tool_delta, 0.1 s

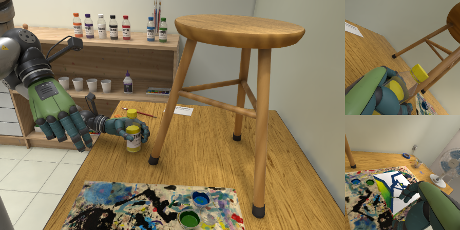R -187 305 439, 26 97 5, 54 -10 -83, 48, tips 15 15 125, 23 79 125, 6 78 125, -10 40 67, -22 39 60. L -95 451 674, 61 6 -79, -79 -1 -61, 40, tips 15 -18 124, 21 -73 126, 4 -73 125, -12 -74 122, -27 -75 109. Camera 526, 2 48 88, 100 -4 0

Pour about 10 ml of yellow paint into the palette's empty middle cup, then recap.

Rt500500500i500500500m501500500r500500500l500500500 L500500500500500500491t500496500i500506500m500505500r500505500l500505500
